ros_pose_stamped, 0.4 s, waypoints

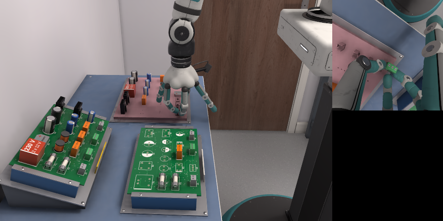R 457 9 29, 0 0 -100, 37 93 0, 19, tips 0 -18 146, 100 -33 140, 11 16 146, -9 12 144, -88 -29 145. Base. Camera 455 846 516, 5 -86 -51, -100 -5 -1
pose: {position: {x: 0.4572, y: 0.0092, z: 0.0295}, orientation: {x: -0.189, y: -0.982, z: 0.001, w: 0.001}}
gripper: {position: 0.0187}
thumb: {thumb_x: 0.0000, thumb_y: -0.0179, thumb_z: 0.1458}
index: {index_x: 0.0996, index_y: -0.0325, index_z: 0.1402}
middle: {middle_x: 0.0106, middle_y: 0.0157, middle_z: 0.1459}
ring: {ring_x: -0.0089, ring_y: 0.0123, ring_z: 0.1438}
little: {little_x: -0.0885, little_y: -0.0286, little_z: 0.1452}
base: {forward: 0.0000, left: 0.0000, turn_left: 0.000}

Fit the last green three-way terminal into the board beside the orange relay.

pose: {position: {x: 0.4641, y: 0.0089, z: 0.0327}, orientation: {x: -0.189, y: -0.982, z: 0.001, w: 0.001}}
gripper: {position: 0.0030}
thumb: {thumb_x: 0.0000, thumb_y: -0.0108, thumb_z: 0.1428}
index: {index_x: 0.0994, index_y: -0.0324, index_z: 0.1406}
middle: {middle_x: 0.0066, middle_y: 0.0077, middle_z: 0.1419}
ring: {ring_x: -0.0080, ring_y: 0.0108, ring_z: 0.1432}
little: {little_x: -0.0886, little_y: -0.0287, little_z: 0.1451}
base: {forward: -0.0001, left: -0.0002, turn_left: 0.000}
